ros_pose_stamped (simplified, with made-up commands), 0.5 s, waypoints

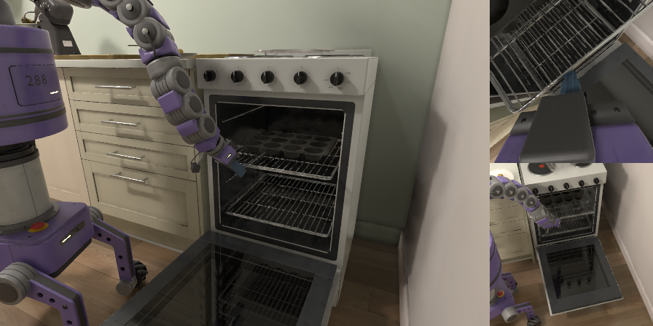R 645 179 268, 51 42 -75, 64 -76 1, 0. Base. Camera 749 -703 619, -10 94 -34, 99 10 -1
pose: {position: {x: 0.6451, y: 0.1789, z: 0.2684}, orientation: {x: -0.878, y: -0.322, z: -0.334, w: 0.119}}
gripper: {position: 0.0000}
base: {forward: 0.0000, left: 0.0000, turn_left: 0.000}

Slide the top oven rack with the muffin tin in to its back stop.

pose: {position: {x: 0.6611, y: 0.2274, z: 0.2693}, orientation: {x: -0.878, y: -0.321, z: -0.335, w: 0.121}}
gripper: {position: 0.0002}
base: {forward: 0.0000, left: 0.0001, turn_left: 0.000}
